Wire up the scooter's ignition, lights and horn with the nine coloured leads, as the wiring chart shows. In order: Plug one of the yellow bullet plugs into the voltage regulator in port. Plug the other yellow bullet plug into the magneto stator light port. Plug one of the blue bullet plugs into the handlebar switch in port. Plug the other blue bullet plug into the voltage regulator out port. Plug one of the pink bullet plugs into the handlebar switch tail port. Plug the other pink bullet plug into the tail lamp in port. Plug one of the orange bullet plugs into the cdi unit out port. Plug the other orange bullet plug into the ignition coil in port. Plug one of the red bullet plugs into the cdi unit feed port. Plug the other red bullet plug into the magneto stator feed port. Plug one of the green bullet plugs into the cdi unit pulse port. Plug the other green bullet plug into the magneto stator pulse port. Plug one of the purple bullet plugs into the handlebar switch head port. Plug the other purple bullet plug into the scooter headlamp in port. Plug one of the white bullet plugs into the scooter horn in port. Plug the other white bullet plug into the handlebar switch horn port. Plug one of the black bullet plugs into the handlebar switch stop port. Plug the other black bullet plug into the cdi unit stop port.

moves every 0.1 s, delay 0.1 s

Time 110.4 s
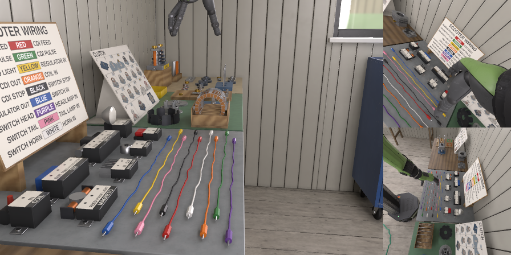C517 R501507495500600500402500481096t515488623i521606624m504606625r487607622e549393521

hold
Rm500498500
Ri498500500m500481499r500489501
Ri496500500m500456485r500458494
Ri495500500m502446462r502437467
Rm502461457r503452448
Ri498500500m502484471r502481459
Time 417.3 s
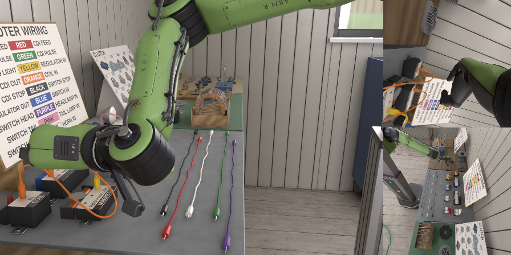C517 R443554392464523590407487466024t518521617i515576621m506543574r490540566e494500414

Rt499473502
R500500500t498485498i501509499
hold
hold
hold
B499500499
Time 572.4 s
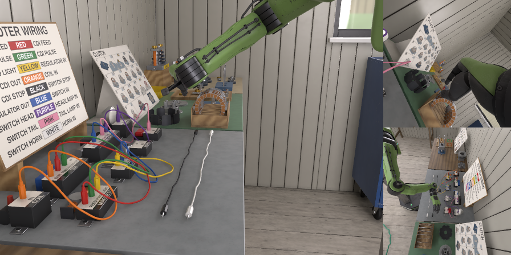C517 R491553537514570570458440568009t515530624i516564626m506543574r490540566e553496511

R507501499503499495500
hold
hold
hold
B500500501
B498500508
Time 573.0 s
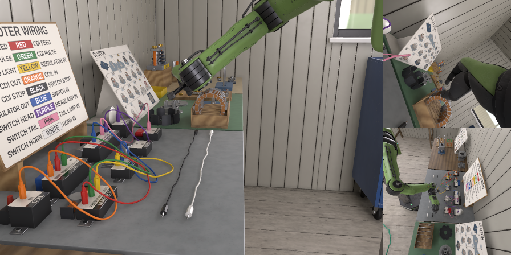C517 R493553537517567573454440566009t515530624i516564626m506543574r490540566e554495511

B495500522
B492500537
R500498499 B489500548
B487499558
R499499499 B485499565
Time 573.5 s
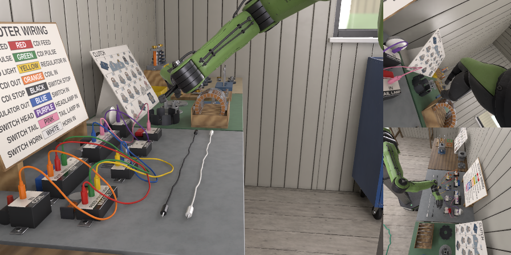C517 R482553525509566574447440560009t515530624i516564626m506543574r490540566e545495506

R499500499499500500500 B484499568
B485499567
B486499565
B488499560
B490499550
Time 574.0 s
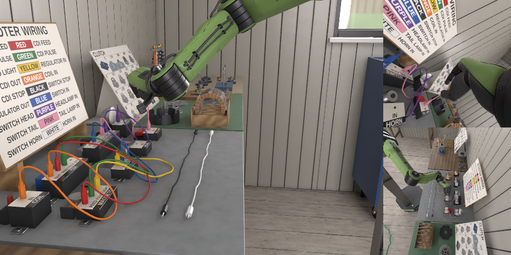C517 R461553493490567574434441545009t515530624i516564626m506543574r490540566e527495490

B493500537
R501500501 B496500522
R501500502500500500500 B497500510
B490500507
B477500509
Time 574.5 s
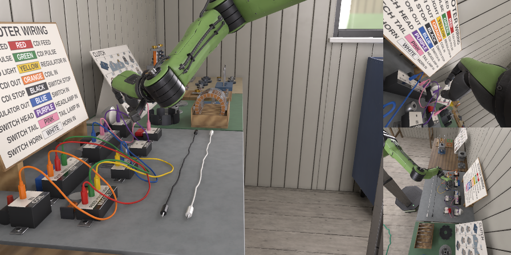C517 R455553478482567572429440537009t515530624i516564626m506543574r490540566e521495482

R502499501 B463500510
B452500509
B444500512
B440500515
B438500517
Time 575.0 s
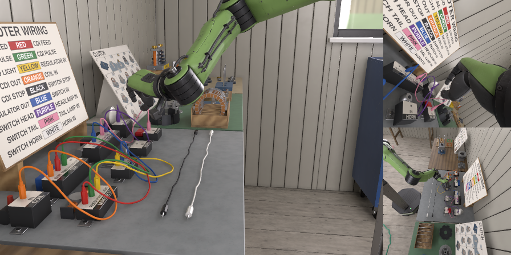C517 R465553485478567571427440533009t515530624i516564626m506543574r490540566e530495493

B441500517
B446500515
B456500513
B467500510
B481501506
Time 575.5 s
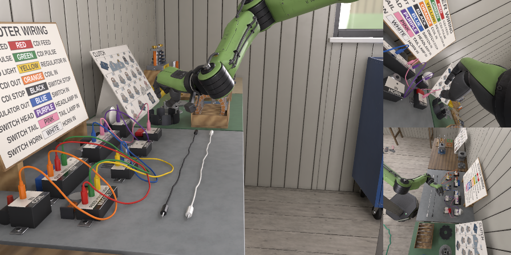C517 R480553498474567570425440529009t515530624i516564626m506543574r490540566e544495510

hold
hold
hold
hold
hold
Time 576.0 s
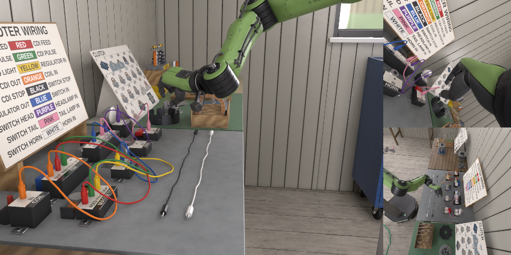C517 R481553500473567570425440528009t515530624i516564626m506543574r490540566e546495513

hold
hold
R506505504503499497500 B500500500
R512509510506498494500
R518512516509498491500
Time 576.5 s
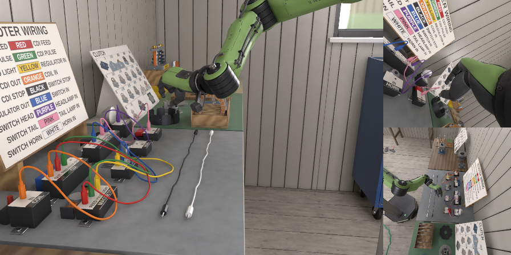C517 R482554500474566570424441527009t515530624i516564626m506543574r490540566e546495513

R522513519511498489500
R524516520511497488500
R525517521511497487500
R526519523510497486500
R527520524509497485500
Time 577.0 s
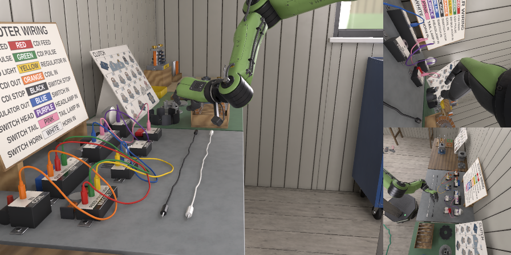C517 R494561511482556581412454512009t515530624i516564626m506543574r490540566e549493516

R527522525507498485500
R526524525505499485500
R524524523503501487500
R521522520501502490500
R516518516500502492500
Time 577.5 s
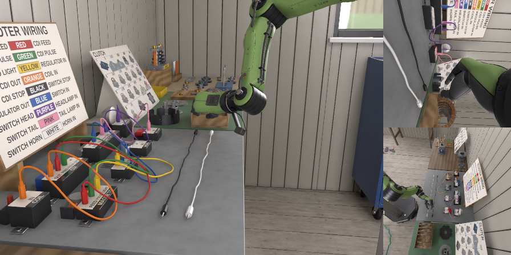C517 R508572525493549587403477505009t515530624i516564626m506543574r490540566e555494522

R512515513499501494500
R508509507
R503503502
hold
hold
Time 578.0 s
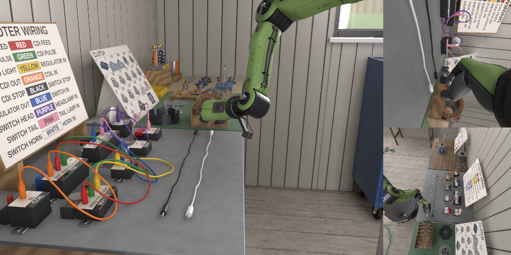C517 R514579530499550587401486507009t515530624i516564626m506543574r490540566e559496525

R500508503498501498500
R500516507497502497500
R500520508496503496500
R500519506496502497500
R500515503496501497500
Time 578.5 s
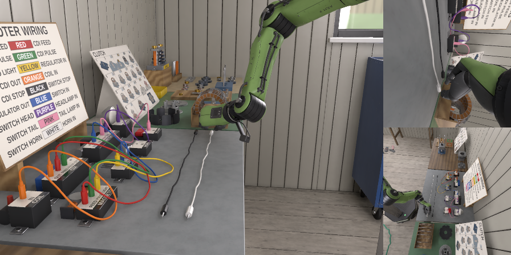C517 R514586533504554584401491510009t515530624i516564626m506543574r490540566e562500525

R500511501497501498500
hold
R501502500
hold
R500501501t503504501i500495500
Rt503504500i501494500
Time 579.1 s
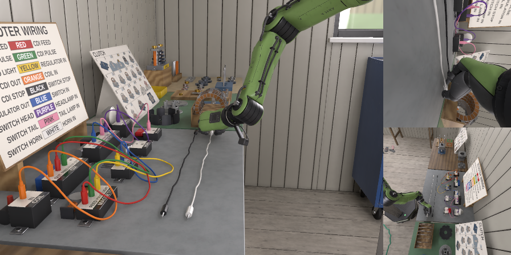C517 R514589533506556582401494512008t512531624i515564626m506543574r490540566e564504525

Rt503506500i501493500
Rt503507499i501491499
Rt502506500i501491499
Rt502501500i501490499
Rt503505498i502490496m500500499
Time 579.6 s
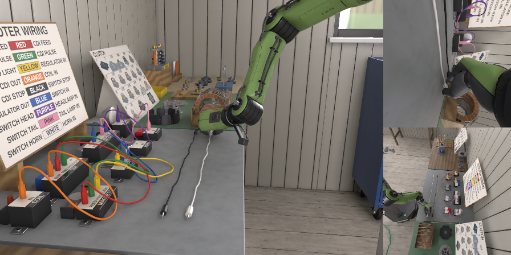C517 R514589533506556583401494512001t513536625i515560627m506543574r490540566e564503525

Rt503511496i503485494m500500497r500500498
R501501501t503516495i503482493r500500497
R501498500500500500500t503515495m500500497r500500497
R501494500501499501500m500500497r500500497
R501487500503498502500t502512496i502485495m500500497r500500497
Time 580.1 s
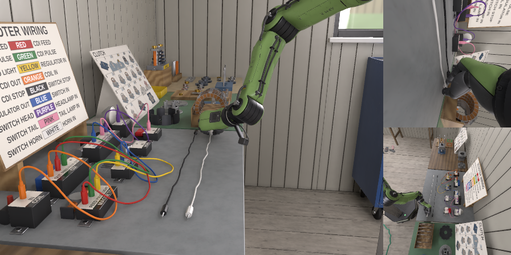C517 R514589533506556583401493511000t514536624i516558626m506543571r490540562e564503525

R501482499504498503500t502508498i502490497m500500497r500500497
R501477499506498505500t501507498i501492497m500500497r500501497
R501475499506497505500m500500497
R501483500504498504500t501509497i501491497m500501498r500501499
Rt501508498i501492498m500501498r500502499
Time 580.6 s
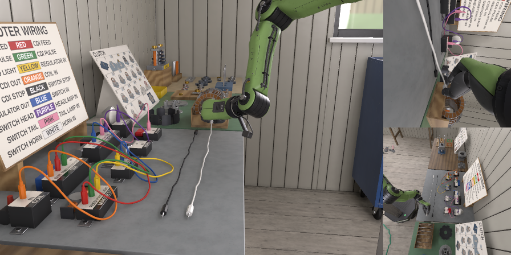C517 R514578533497549587401485505001t514535625i516557626m506544566r490541558e559495525

R500499500501500500500
hold
hold
R492492493501499502500m500500501r500500501
R483483486503497505500
